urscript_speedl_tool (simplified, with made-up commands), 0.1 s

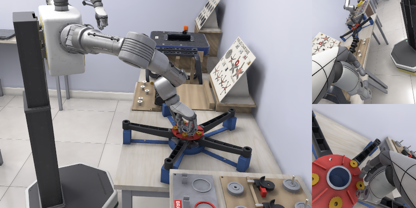R 159 735 1168, 0 100 -1, 91 0 -42, 27, tips 15 29 134, 26 72 136, 6 72 136, -11 43 71. L -361 528 2119, 0 100 0, -54 0 84, 4, tips 17 -36 122, 19 -66 124, 7 -47 80, -11 -43 71. Base. Camera 1620, 2 46 89, 100 -4 0

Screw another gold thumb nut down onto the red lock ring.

right: speedl(in_tool([-0.002, -0.005, 0.010, 0.00, 0.00, -1.72]), a=5)
right: rq_move(188)
right: set_thumb([0.000, 0.000, 0.000])
right: set_index([0.000, 0.000, 0.000])
right: set_middle([0.000, 0.000, 0.000])
right: set_ring([0.000, 0.000, 0.000])
left: speedl(in_tool([0.000, 0.000, 0.000, 0.00, 0.00, 0.00]), a=5)
left: rq_move(246)
left: set_thumb([0.000, 0.000, 0.000])
left: set_index([0.000, 0.000, 0.000])
left: set_middle([0.000, 0.000, 0.000])
left: set_ring([0.000, 0.000, 0.000])
set_base([0.000, 0.000, 0.00])
